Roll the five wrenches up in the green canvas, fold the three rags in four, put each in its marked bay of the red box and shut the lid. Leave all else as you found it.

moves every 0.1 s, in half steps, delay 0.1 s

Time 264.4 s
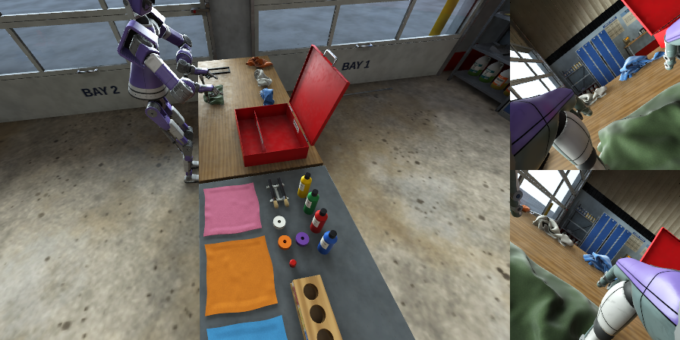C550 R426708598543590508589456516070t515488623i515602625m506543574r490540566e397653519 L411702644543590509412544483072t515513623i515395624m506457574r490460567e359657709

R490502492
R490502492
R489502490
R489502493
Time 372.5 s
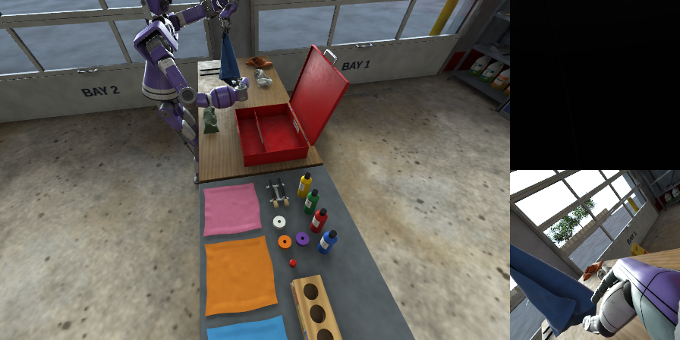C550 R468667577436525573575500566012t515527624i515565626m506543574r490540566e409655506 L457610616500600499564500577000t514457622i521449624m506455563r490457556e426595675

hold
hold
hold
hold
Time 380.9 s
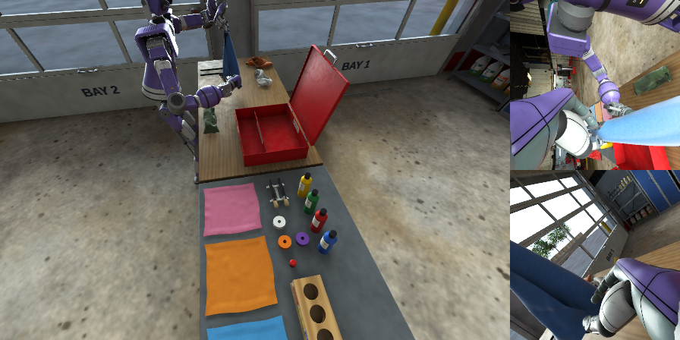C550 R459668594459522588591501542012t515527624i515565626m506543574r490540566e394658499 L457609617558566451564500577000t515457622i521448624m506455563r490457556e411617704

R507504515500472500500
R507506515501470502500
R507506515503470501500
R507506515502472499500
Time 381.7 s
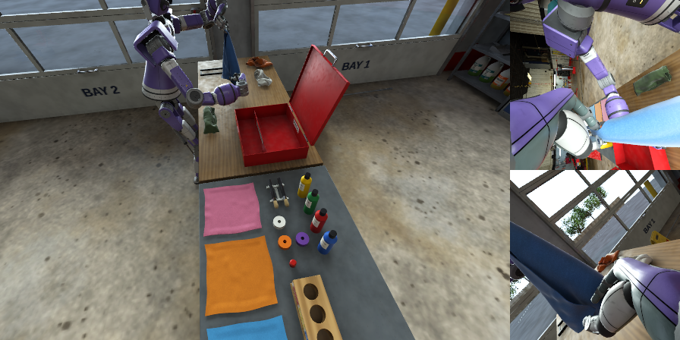C550 R461671599426520564565500576012t515527624i515565626m506543574r490540566e414661517 L457609617558566451564500577000t515457622i521449624m506455563r490457556e411617704

R486504511 L499500498
R486504511500500500500
R486504511
R487504513
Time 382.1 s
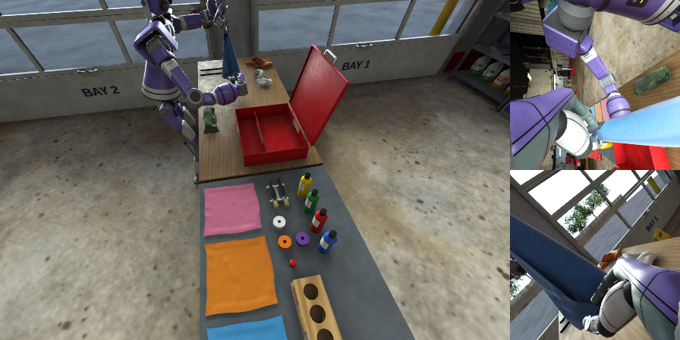C550 R458672602425520563564500576012t515527624i515565626m506543574r490540566e414662518 L457609617558566451564500576000t515457622i521449624m506455563r490457556e411617704

R487504513
R486502511
R487502510
R487504510
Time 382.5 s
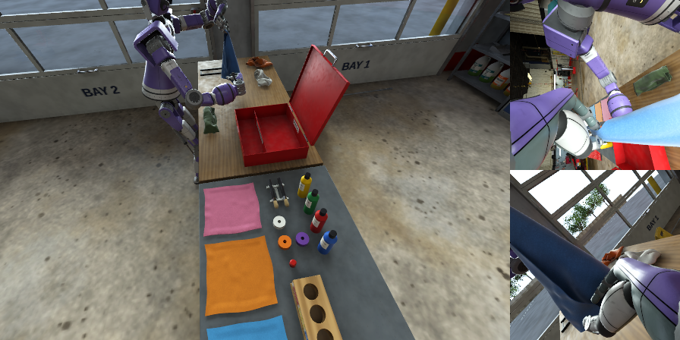C550 R455672604425520563565500576012t515527624i515565626m506543574r490540566e412664518 L457609617558566451564500576000t515457622i521449624m506455563r490457556e411617704

hold
hold
hold
Rt500504500i500497500
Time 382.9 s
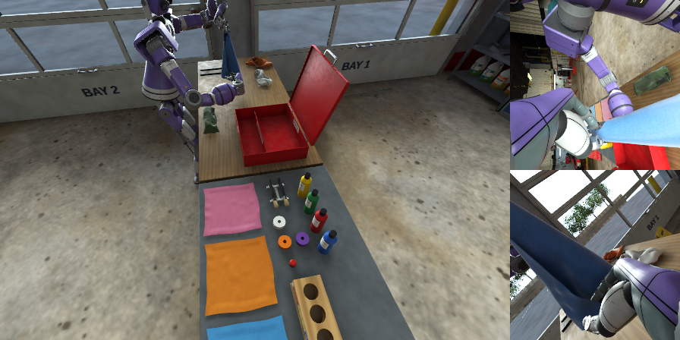C550 R453673605425520563565500576012t515527624i515565626m506543574r490540566e411664518 L457609617558566451564500576000t515457622i521449624m506455563r490457556e411617704

Rt500505499i500495499r500500499
Rt500501500i500498500
Rt500502499i500496499
Rt501507499i501492498m500500498r500500498
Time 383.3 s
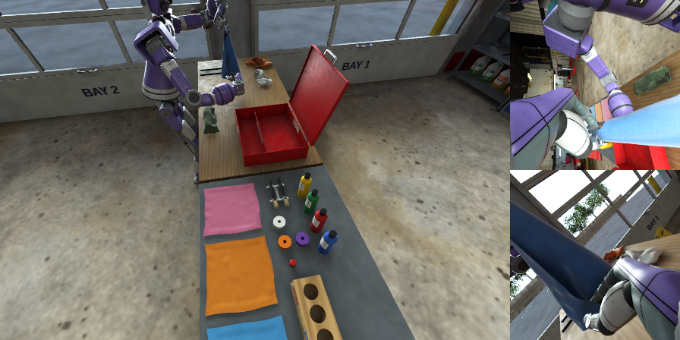C550 R453673605425520563565500576007t515531624i516562625m506543574r490540566e411664518 L457609617558566451564500576000t515457622i521449624m506455563r490457556e411617704

Rt500502500i500498500m499500500r500500501
Rt500501500i500498500r500500501
Rt499497501i499503501m500500501
Rt499502501i500499501
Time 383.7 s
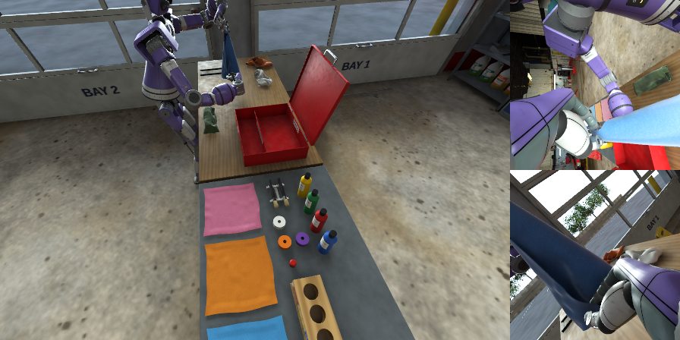C550 R453673605425520563565500576001t516534624i516558625m506543574r490540566e411664518 L457609617558566451564500576000t515457622i521449624m506455563r490457556e411617704

Rt500503501
Rt501504499i501496499
Rt500502500i500499500
Rt500504500i501496500
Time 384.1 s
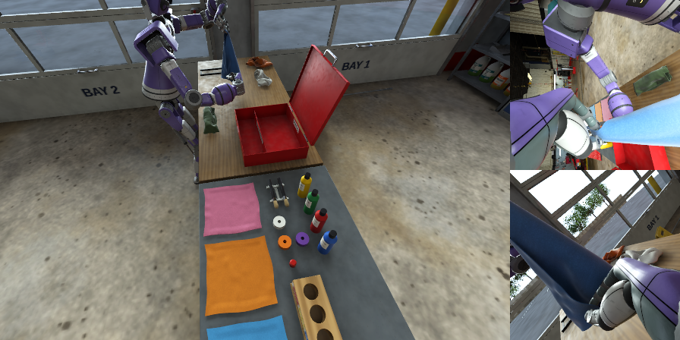C550 R453673605425520563565500576000t515537624i516556625m506543574r490540566e411664518 L457609617558566451564500576000t515457622i521449624m506455563r490457556e411617704

Ri500497501
Rt500504500i501495500
Rt500505500i501494499
Rt500506500i501493498
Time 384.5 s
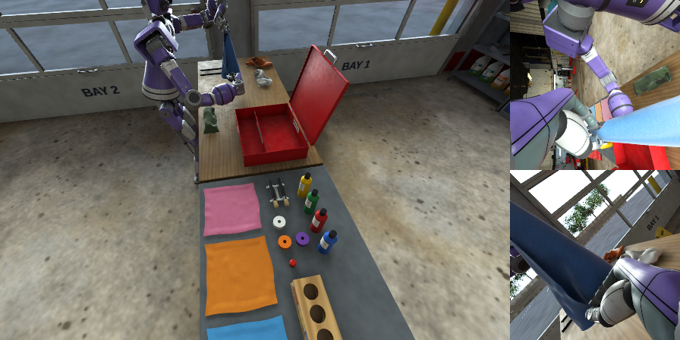C550 R453673605425520563565500576000t515539625i517554626m506543574r490540566e411664518 L457609617558566451564500576000t515457622i521449624m506455563r490457556e411617704

Rt500507499
Rt500506498
Rt501514495i502486495m500500498r500500498
Rt503521491i504479491m500500497r500500497
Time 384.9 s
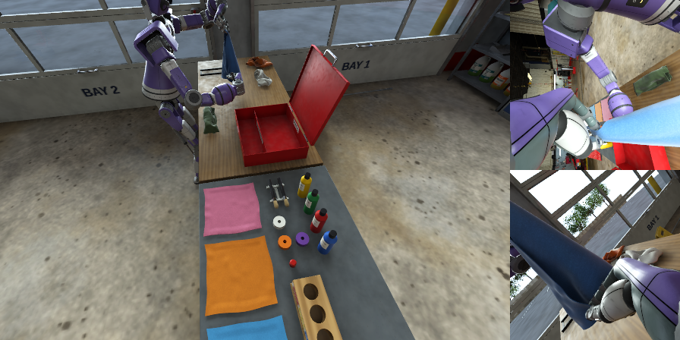C550 R453673605425520563565500576000t514540626i517553626m506543574r490540566e411664518 L457609617558566451564500576000t515457622i521449624m506455563r490457556e411617704

Rt503523490i504477490m500500497r500500497
Rm500500497r500500497
Rm500500497r500500497
Rm500500497r500500497
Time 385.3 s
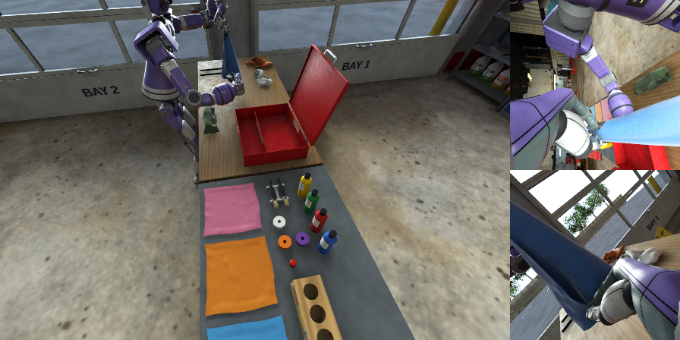C550 R453673605425520563565500576000t514540625i517550625m506543570r490540562e411664518 L457609617558566451564500576000t515457622i521448624m506455563r490457556e411617704

Rm500500497r500500497
Rm500500497r500501497
Rm500500497
Rm500500497r500501498
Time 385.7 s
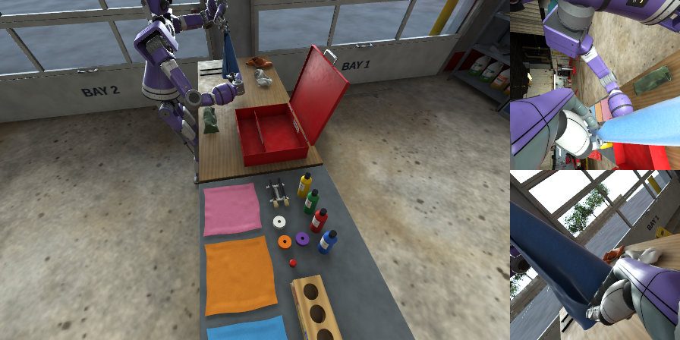C550 R453673605425520563565500576000t514540625i517550625m506543566r490541558e411664518 L457609617558566451564500576000t515457622i521448624m506455563r490457556e411617704

Rm500501498r500501498
hold
Rm500501499r500501499
hold
R499498498497500499500 L500500500499494503500
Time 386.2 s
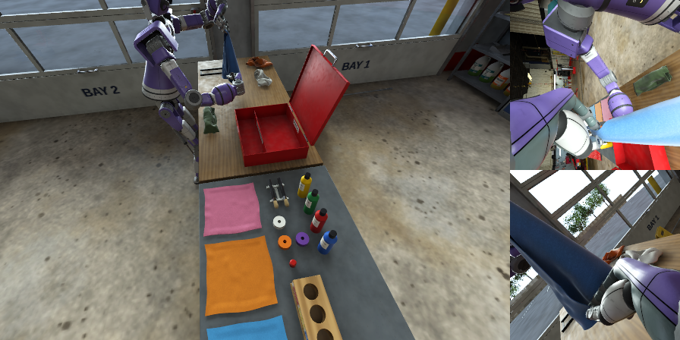C550 R453673605425520563565500576000t514540625i517550625m506544563r490542556e411664518 L457609617558566451564500576000t515457622i521448624m506455563r490457556e411617704

R500492493493502497500 L497504502495484508500
R502488487492504495500 L495506503493474511500
R501488483490506495500 L496506505493472511500
R501486483489506493500 L496504505493470511500e478492522
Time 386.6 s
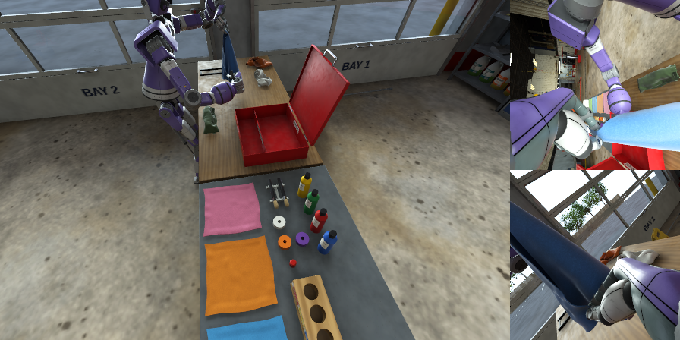C550 R454671603427525564566502575000t514540625i517550625m506545563r490543556e411662515 L457610617560568457553507585000t515457622i521448624m506455563r490457556e409618706

R501486483490504495500 L495506503493470511500
R501486486490504495500 L495506503493470511500
R501488486490506495500 L498506504494472513500
R501486483490506495500 L498504504492472514500
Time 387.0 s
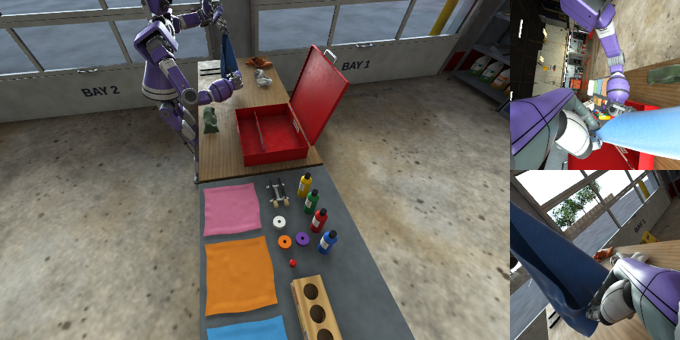C550 R454668600431534564569505572000t514540625i517550625m506545563r490543556e410658510 L456611619562571468531515594000t515457622i521448624m506455563r490457556e405616711

R501486483490504495500 L497506502491472512500
R501486486490504495500e500474477 L495504503493472511500
R501488486490506495500e497472476 L496504505493470511500
R502490485490506495500 L497504502493470511500
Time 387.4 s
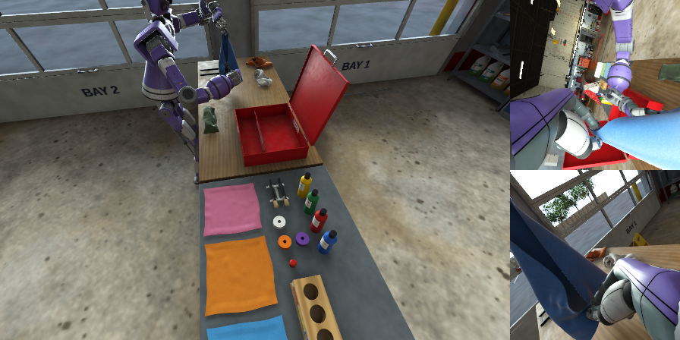C550 R454666597435541564572507569000t515540625i517550625m506545563r490543556e409653505 L455613620561575476511522597000t514457622i521448624m506455563r490457556e402615713

R501490486490504495500 L497502502494472513500
R501490486490504495500 L498504504494472513500
R501488486489504493500 L499504503494470513500
R501488486489504493500 L497504502493470511500
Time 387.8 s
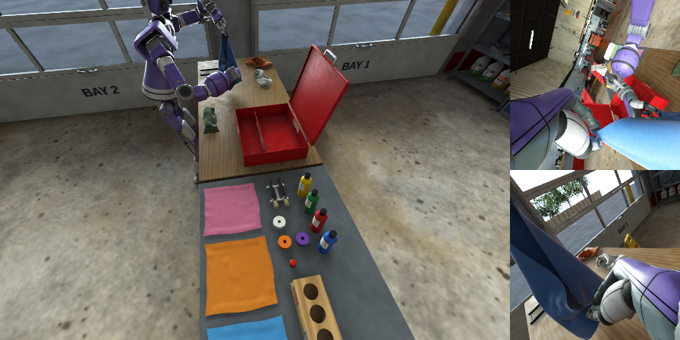C550 R455664593440550562575509565000t515540625i517550625m506545563r490543556e409648500 L455614621558580486484527595000t514457622i521448624m506455563r490457556e401612713

R501488486490506495500 L498502504493470511500
R501490486490506495500 L498502504494470513500e507484496
R501490486490504495500 L498504501494470513500
R501488486490504495500 L498504501494470513500t503486494
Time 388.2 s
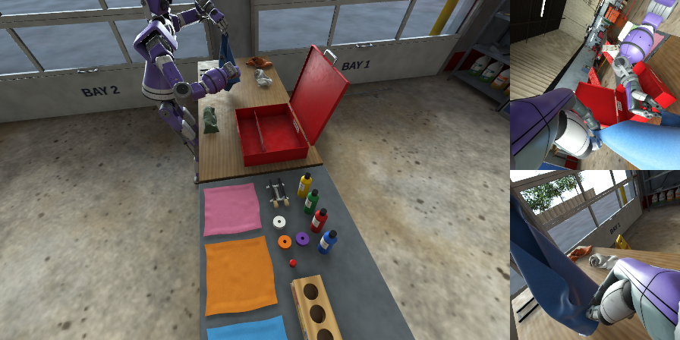C550 R455662590445558560578511561000t515540625i517550625m506545563r490543556e408643497 L454615622552585495460530587000t514457622i521448624m506455563r490457556e403610712

R502488487490504495500 L499504503493472511500
R502488487490506495500 L499506503493472511500
R500488488490506495500 L498506501494470513500
R499488487489506493500 L498504501494470513500
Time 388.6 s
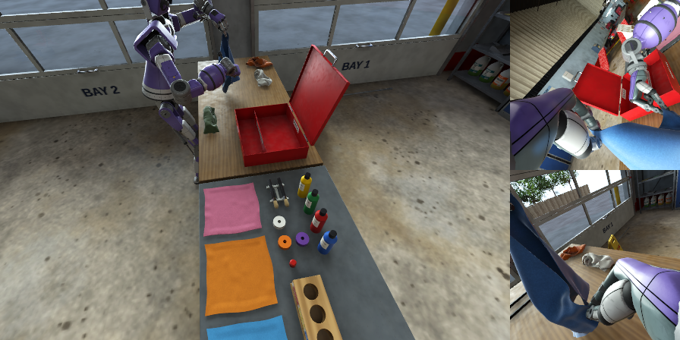C550 R456659587450565557581512557000t515540625i517550625m506545563r490543556e407639494 L453616623544590501440529574000t514457622i521449624m506455563r490457556e406608710

R499488487489504493500 L498504501493472511500
R502486487490504495500 L498504504493470511500
R500488488490504495500 L498504504494470513500
R502488487490506495500 L498506501494470513500
